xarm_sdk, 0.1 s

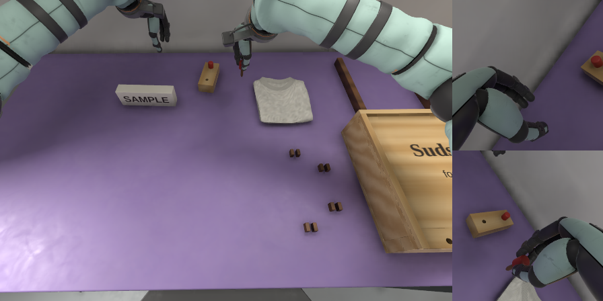R 626 -38 122, 1 0 -100, 97 26 1, 8, tips 12 29 104, 19 49 105, 3 48 105. L 717 167 118, -1 0 -100, -98 19 1, 32, tips 13 -17 104, 17 -62 105, 3 -62 105. Base. Head 0 45. Camera 197 0 435, 52 0 -86, 0 -100 0
right.set_servo_cartesian([625.9, -38.1, 122.1, 179.6, -0.2, 105.1])
right.set_gripper_position(80)
right.move_thumb(12.2, 28.6, 103.6)
right.move_index(18.6, 49.2, 105.0)
right.move_middle(3.3, 48.2, 104.8)
left.set_servo_cartesian([716.6, 166.9, 117.7, 179.7, -0.1, -100.9])
left.set_gripper_position(336)
left.move_thumb(12.6, -17.3, 104.2)
left.move_index(17.4, -61.6, 104.9)
left.move_middle(3.2, -61.8, 104.8)
base.move(0.0, 0.0, 0.0)
head.move(0.0, 45.0)

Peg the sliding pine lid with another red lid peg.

right.set_servo_cartesian([606.6, -57.3, 128.4, 180.0, -0.1, 105.1])
right.set_gripper_position(0)
right.move_thumb(13.7, 44.9, 97.6)
right.move_index(17.1, 37.4, 100.0)
right.move_middle(3.5, 42.5, 102.0)
left.set_servo_cartesian([724.3, 141.0, 111.5, 180.1, -0.1, -101.2])
left.set_gripper_position(340)
left.move_thumb(12.8, -16.9, 104.3)
left.move_index(17.9, -61.7, 105.0)
left.move_middle(3.2, -61.7, 105.3)
head.move(0.1, 45.0)
